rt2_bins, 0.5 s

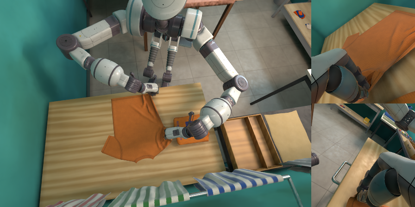R 532 31 827, -2 2 -100, -40 91 2, 0, tips 21 48 154, 30 64 155, 7 61 154. L 803 235 851, 0 1 -100, -40 92 1, 0, tips 20 -49 154, 30 -64 155, 4 -59 154. Base. Camera 952 137 1814, -33 -5 -94, -25 97 3

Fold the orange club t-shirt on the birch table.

0 132 117 133 148 137 129 254 128 128 128 128 128 128 128 128 128 137 104 148 135 131 129 255 128 128 128 128 128 128 128 128 128 128 128 128
